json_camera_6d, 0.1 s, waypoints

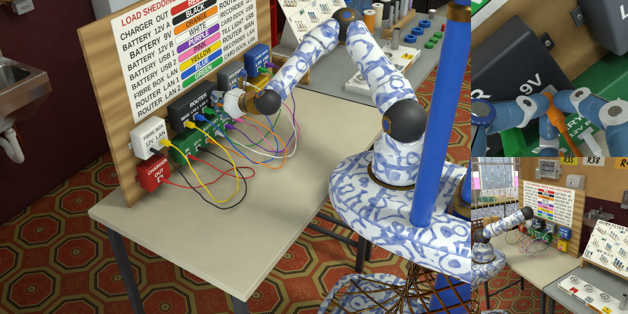R -58 -170 1559, -58 -7 81, 63 58 51, 6, tips 0 -9 143, 10 6 146, -10 5 145. Base. Camera 975, -8 -80 -60
{"arm": {"position": [-0.058, -0.170, 1.559], "rotation": [0.507, -0.811, 0.294, 0.635, 0.581, 0.509], "gripper": 0.006, "thumb": [0.000, -0.009, 0.143], "index": [0.010, 0.006, 0.146], "middle": [-0.010, 0.005, 0.145]}, "base": [0.000, 0.000, 0.000]}

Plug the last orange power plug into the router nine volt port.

{"arm": {"position": [-0.060, -0.168, 1.561], "rotation": [0.505, -0.813, 0.290, 0.639, 0.578, 0.508], "gripper": 0.005, "thumb": [0.000, 0.002, 0.137], "index": [-0.013, -0.008, 0.130], "middle": [0.013, -0.007, 0.130]}, "base": [0.000, 0.000, 0.000]}
